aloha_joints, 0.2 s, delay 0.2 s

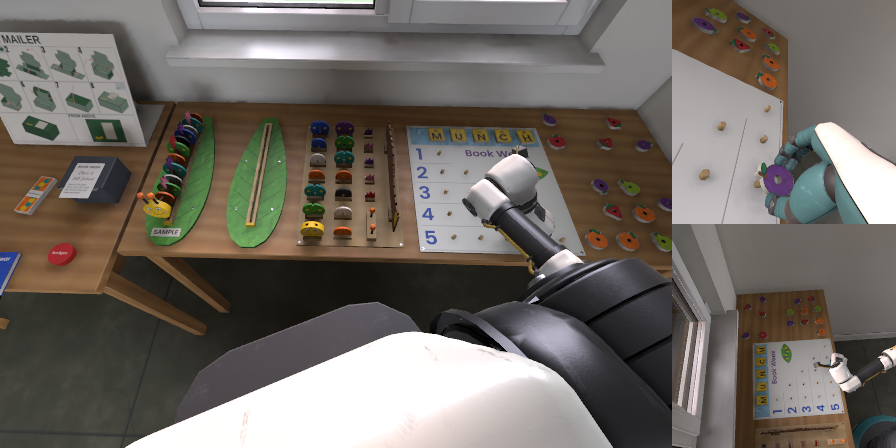R joints -14 45 93 18 -104 134, 226 -573 817, 0 -1 -100, -67 -74 0, 32, tips 15 22 125, 24 68 125, 7 70 125, -10 43 56, -22 42 51. Torso joints 412. Base. Camera 55 -29 1497, 46 -18 -87, -36 -93 0
[-0.239, 0.787, 1.621, 0.310, -1.815, 2.338, 0.34, 0.015, 0.022, 0.125, 0.024, 0.068, 0.125, 0.007, 0.070, 0.125, -0.010, 0.043, 0.056, -0.022, 0.042, 0.051, 0.412, 0.000, 0.000, 0.000]

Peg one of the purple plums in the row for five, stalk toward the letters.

[-0.206, 0.749, 1.566, 0.251, -1.779, 2.263, 0.18, 0.016, 0.038, 0.121, 0.023, 0.061, 0.123, 0.006, 0.062, 0.123, -0.010, 0.042, 0.056, -0.021, 0.041, 0.052, 0.412, 0.000, 0.000, 0.000]
